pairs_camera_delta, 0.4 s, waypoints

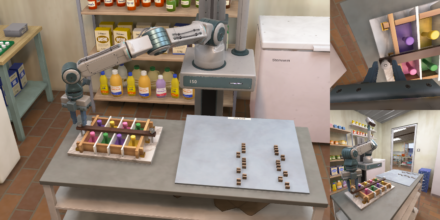R -353 48 1659, 3 85 53, 94 15 -30, 34. Base. Camera 1009, -3 -84 -54

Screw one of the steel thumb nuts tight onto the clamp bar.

position x=+0 y=-1 z=-1 rotation rx=-1.4 ry=-41.6 rz=-26.5 | base forward=+0 left=+0 turn_left=+0.0
